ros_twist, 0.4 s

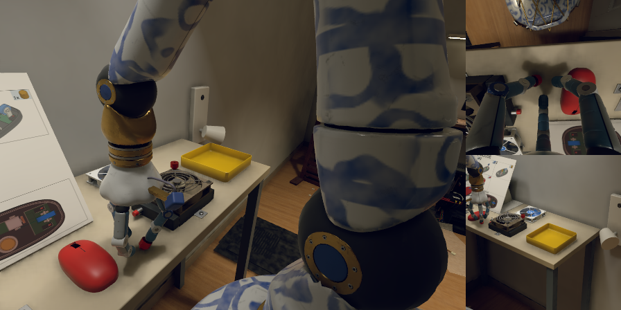R 364 -72 29, 0 0 -100, 70 72 0, 32, tips 0 -24 147, 21 12 146, -20 12 146. Base. Camera 132 204 342, 25 -89 -38, -94 -31 11

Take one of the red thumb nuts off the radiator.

twist: {linear: {x: 0.008, y: 0.012, z: 0.005}, angular: {x: 0.00, y: 0.00, z: 0.00}}
gripper: {position: 0.031}
thumb: {thumb_x: 0.000, thumb_y: 0.000, thumb_z: 0.000}
index: {index_x: 0.000, index_y: 0.000, index_z: 0.000}
middle: {middle_x: 0.000, middle_y: 0.000, middle_z: 0.000}
cmd_vel: {linear: {x: 0.000, y: 0.000}, angular: {z: 0.000}}
